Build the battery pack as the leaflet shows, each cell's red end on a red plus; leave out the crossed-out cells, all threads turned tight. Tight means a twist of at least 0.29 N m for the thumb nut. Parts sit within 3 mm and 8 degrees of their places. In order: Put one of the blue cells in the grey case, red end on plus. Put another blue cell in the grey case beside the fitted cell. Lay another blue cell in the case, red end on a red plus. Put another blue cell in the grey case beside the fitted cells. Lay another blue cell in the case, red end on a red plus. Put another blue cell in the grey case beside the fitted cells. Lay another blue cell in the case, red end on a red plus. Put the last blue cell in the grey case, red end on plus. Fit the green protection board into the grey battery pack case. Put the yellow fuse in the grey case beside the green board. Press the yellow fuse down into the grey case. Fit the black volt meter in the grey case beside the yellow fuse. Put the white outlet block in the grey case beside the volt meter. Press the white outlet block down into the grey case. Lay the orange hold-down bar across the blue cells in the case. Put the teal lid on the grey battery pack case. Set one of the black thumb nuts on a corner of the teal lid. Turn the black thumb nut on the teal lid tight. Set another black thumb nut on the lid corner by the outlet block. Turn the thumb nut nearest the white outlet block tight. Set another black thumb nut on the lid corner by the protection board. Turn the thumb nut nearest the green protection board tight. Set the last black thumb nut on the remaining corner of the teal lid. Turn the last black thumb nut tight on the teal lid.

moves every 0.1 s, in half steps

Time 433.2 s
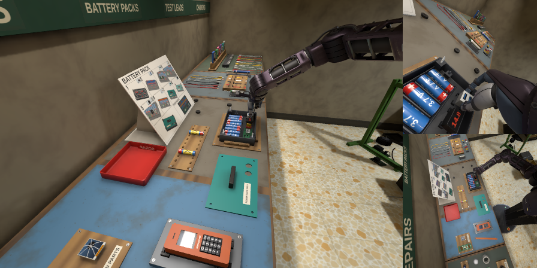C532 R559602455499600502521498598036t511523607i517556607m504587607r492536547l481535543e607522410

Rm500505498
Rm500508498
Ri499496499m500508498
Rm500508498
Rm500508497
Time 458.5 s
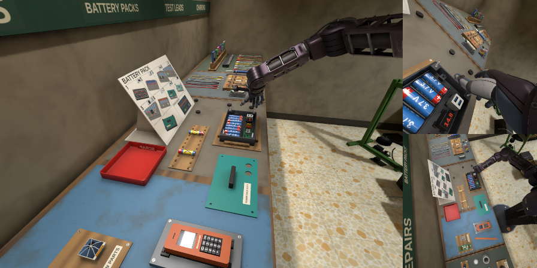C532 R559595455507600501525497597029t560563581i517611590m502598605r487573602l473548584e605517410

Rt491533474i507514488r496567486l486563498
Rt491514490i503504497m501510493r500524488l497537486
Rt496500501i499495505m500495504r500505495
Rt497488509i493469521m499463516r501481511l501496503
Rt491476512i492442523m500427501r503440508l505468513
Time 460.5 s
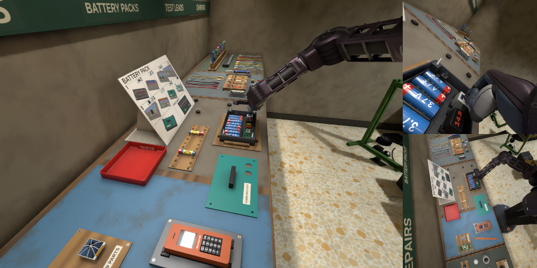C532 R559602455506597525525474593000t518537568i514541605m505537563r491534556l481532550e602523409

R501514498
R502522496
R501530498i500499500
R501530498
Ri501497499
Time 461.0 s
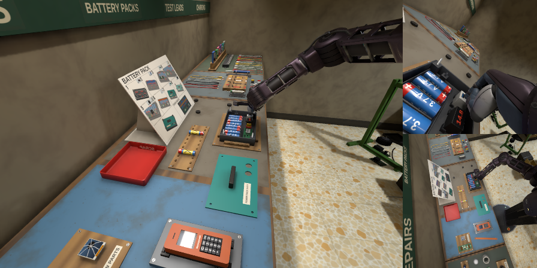C532 R559602454506596527525472593000t518537568i514544606m505537563r491534556l481532550e601524409

Ri501495499
hold
R502530501i501494498
R500532500i501494498
R501536498
hold
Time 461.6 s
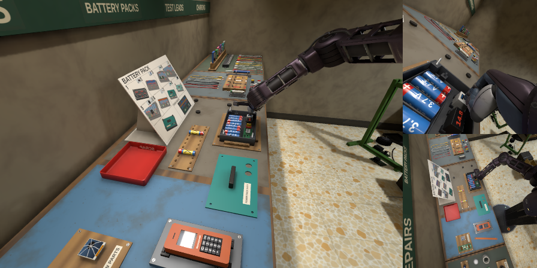C532 R559603455506596528526472592000t518537567i515540604m505537563r491534556l481532550e601525409

hold
R501522498
R501508498
R501498498
R499488497
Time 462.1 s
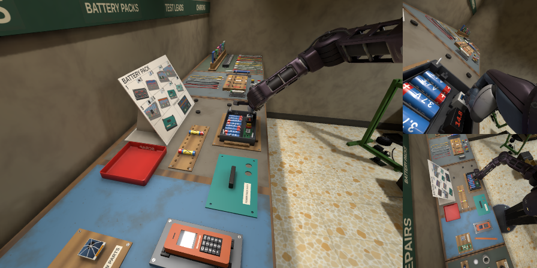C532 R559602455506596526525473593000t518537567i515539604m505537563r491534556l481532550e602524409

R500474496e502480505
R500458496e510474507
R500448496i500501500e519472506
R501448498
R501466498
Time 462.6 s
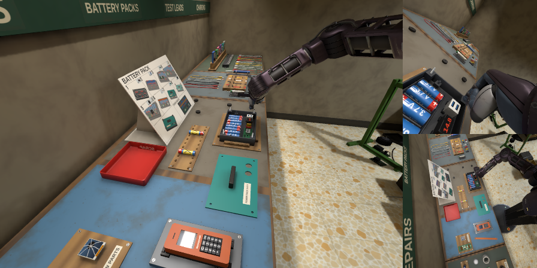C532 R559593454506597525525474593000t517537568i515537603m505537563r491534556l481532550e606518410

hold
hold
hold
hold
R501496498
R501494498
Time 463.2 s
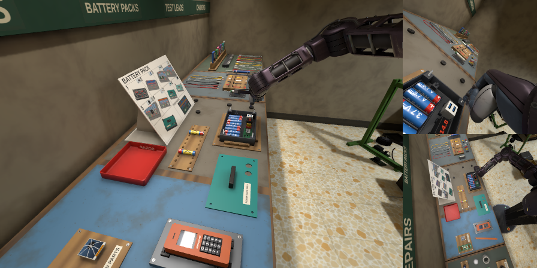C532 R559591454506597525525474593000t517537568i515537603m505537563r491534556l481532550e607517410

hold
R499498497
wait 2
Ri499504501
Rt500501506i498511503
Rt498493525i497526505
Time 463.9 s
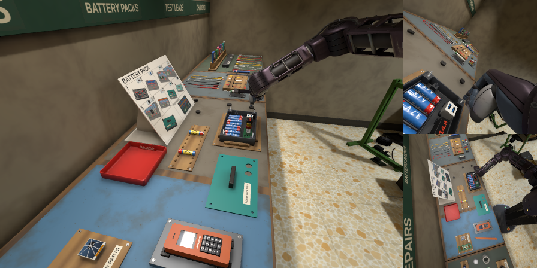C532 R559590454506597525525474593000t517537571i514542605m505537563r491534556l481532550e607517410

Rt496473536i497540502l501500500
Rt496457528i499541498
R501498498t497461512i500528496
Rt499476500
hold
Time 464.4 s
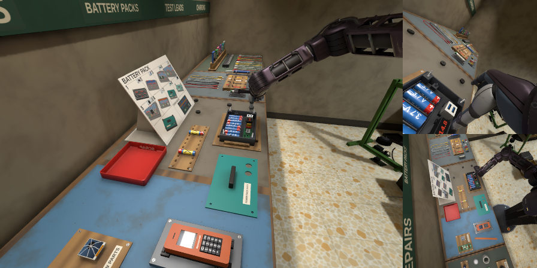C532 R559590455506597525525474593057t513492604i512587605m505537563r491534556l482532550e607517410

hold
hold
hold
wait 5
R489498466500486500500t500507500i500494500
R475500434497472501500t500512497i500488493
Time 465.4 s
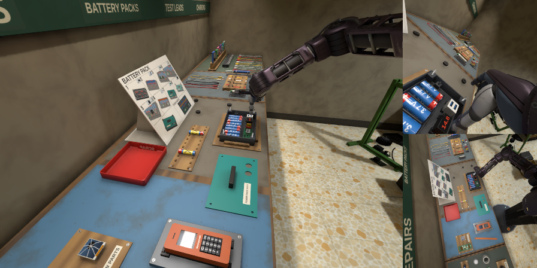C532 R558590450505597525519474595053t513494604i512583605m505537563r491534556l482532550e607517411

R465500406496460500500t500515491i500487490
R459500390496452500500t500513487i501489487e506496501
R454500381496448500500t500511490i501490492e496494500
R453500379496446500500t500510495i501490497e489498500
R453500379496446498500t501510498e483502499
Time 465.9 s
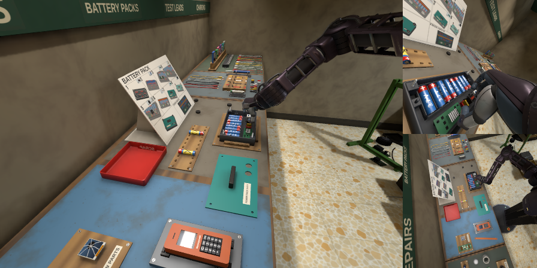C532 R546591422494597522476478594023t513514591i513563592m505537563r491534556l482532550e608516411

R452500380495446498500t501505499i501495500e475504498
R452500380495446498500i500496500e469504497
R452500380496446498500i500497500e459504495
R454500381496448498500t500501500e453506492
R453500379495448498500t499500500e443508486
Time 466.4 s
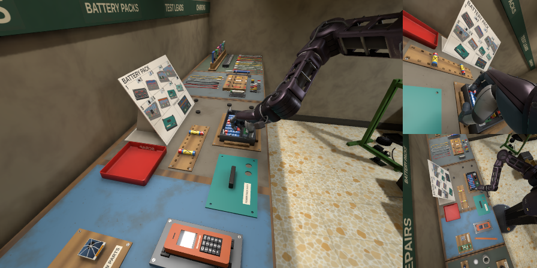C532 R534591391488598514434482573016t514518590i514558592m505537563r491534556l482532550e597518409

R453502379495446496500t500502500i501496499m500500499r500500499l501501499e441506485
R451500380497446497500t500502500i500500499r500499500l500501500e433504479
R451500380497446497500t500504500i500497499r500500499e429504473
R452500380497446497500t500501500i499502500r500500501e427500468
R452500380497446497500m500500501e427498463
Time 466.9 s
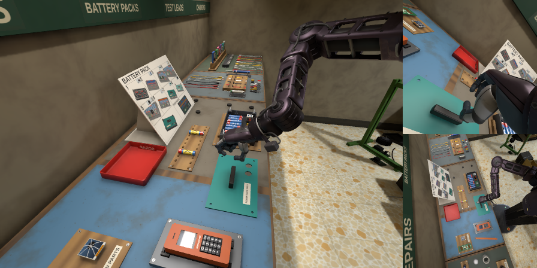C532 R521591359487599505407486534013t514521590i514557591m505537562r491534555l482533550e579519403

R451500378497446497500e425496458
R452500380498446495500e427496452
R452500380500446496500e426490445
R451500380499446497500e425488436
R452500380499448497500e427484428
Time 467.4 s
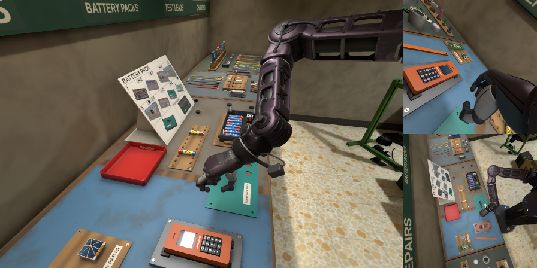C532 R508592328490599499401490487014t514521590i514558591m505537563r491534556l482533550e559517389

R451500378500446496500e433490424
R451498378502446496500e444506425
R451498380502448496500e456524428
R452500380502448496500e453510413
R452506380502446496500e450500395
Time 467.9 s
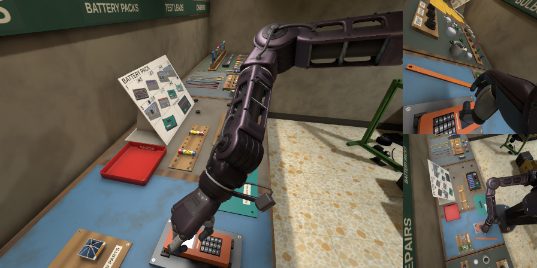C532 R496592297495600497419495442014t514521590i514558591m505537563r491534556l482533550e544518368

R454514387502448496500e460504393
R463534411501454498500e474532405
R474556440500460500500e494566430
R486568468500468500500e511592455
R496566485500474500500e524598471
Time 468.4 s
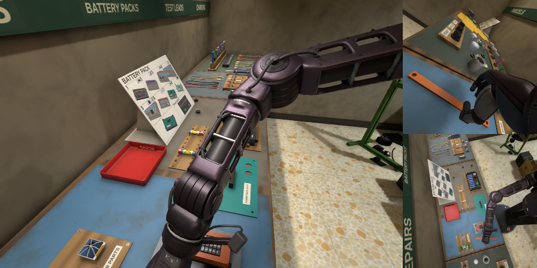C532 R489604279499600497445497417014t514521590i514558591m505537563r491534556l482533550e539528346

R501548498502484501500e520570485
R502522501502492501500
hold
hold
hold
hold
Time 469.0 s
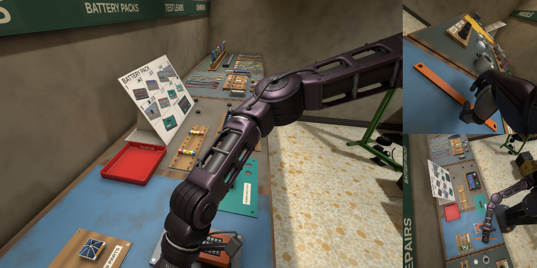C532 R489608279499600498449497414014t514521590i514558591m505537563r491534556l482533550e542538344

hold
R501500503
hold
hold
hold
R506500496
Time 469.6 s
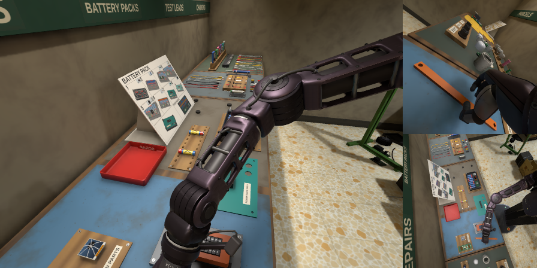C532 R489608279499600498449497414014t514521590i514558591m505537563r491534556l482533550e542538344

R511502494e503506503
R509510495e508516501
R505518498e511524496
R501522498e510526491
R501524498e511526490
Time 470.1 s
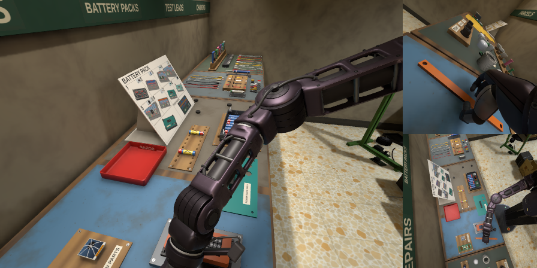C532 R490612279499600498449497414014t514521590i514558591m505537563r491534556l482533550e543542344

R501522498e511524490
R500516500e510518491
R502510501
hold
Ri500500501
hold
Rt501505501i501495501
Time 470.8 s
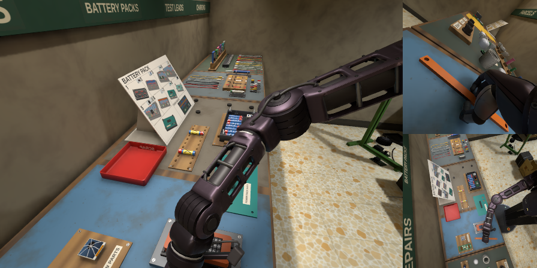C532 R490615279499600498449497414014t514521590i514558591m505537563r491534556l482533550e545545342

Ri500497501
Rt500503499i500497499m500500499r500500499l501500499
Rt501505498i501495498m500500497r500500497l501500498
R500500500t501505498i501494498
R502470501500504500500m500500497r500500497l501500498e498492519
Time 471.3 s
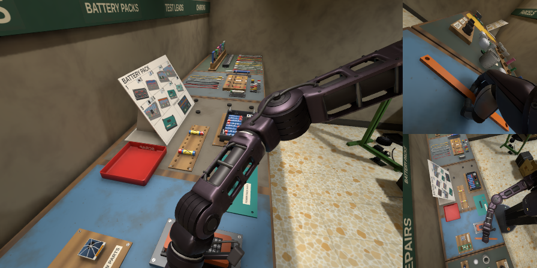C532 R490615279499600498449497414005t515527589i515552590m505537560r492534554l482533548e545545342

R504436506500508500500t500504499i500496499m500500497l500500498e498484543
R511414529500516500500t500505499r500500498e508486571
R517412556500522500500t500505498i501495498m500500497r500500498l500500498e519490590
R526438588500526500500t500505498i501494498r500500498
R534472611500526500500t501506498m500500497r500500498l500501498
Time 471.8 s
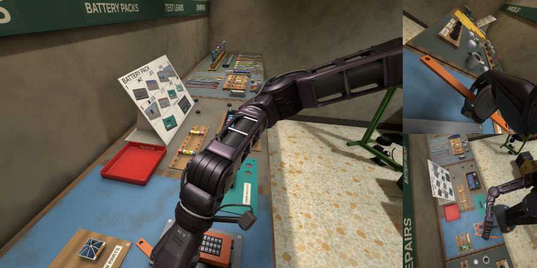C532 R493597290498600498437497422004t515527590i515552591m505537556r492534551l482533546e549543361

R537494624500526500500r500500498
R539500624500526500500
R538502622501526498500m500501498r500501498l500501498
R539502620501526498500
R538500622501528498500e580486577
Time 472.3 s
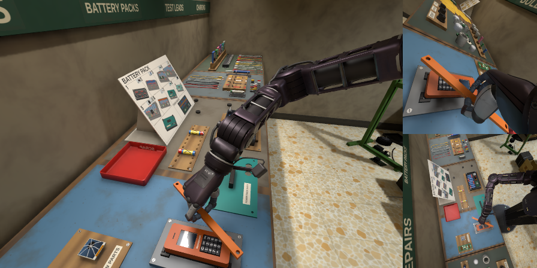C532 R503596322498600498420497440005t515528590i515552591m505537553r492534548l482535543e567543386

R538500622500526500500e581482569
R536500621500526500500r500501500e581480560
R537500619500526500500
R537500619501526498500
R537500619501526498500
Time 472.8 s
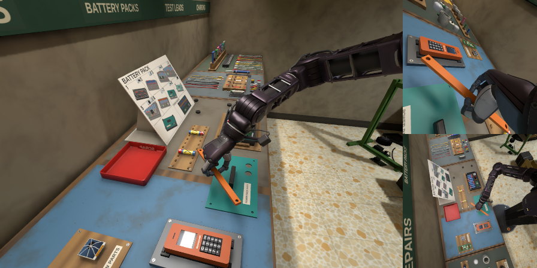C532 R512596351497600498409496458005t515528590i515552591m505538552r492535547l482535543e589538401

R536500621503526499500t500506497r500501499
R536500621502526501500
R535500623500526500500
R536500621500526500500e558468517
R536500621501528498500e551468514
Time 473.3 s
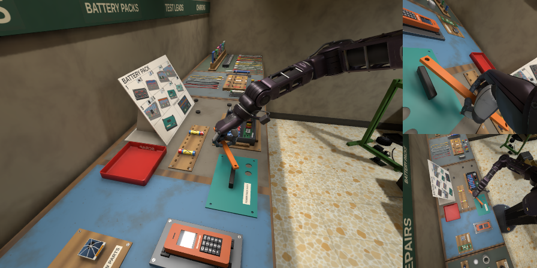C532 R522597387497600499401497483005t514528590i515552591m505538552r492536547l482535543e607531408

R537498619501528498500e542474510
R536498621502526501500
R537500624502526501500
R536500621500526500500
R535500618500526500500
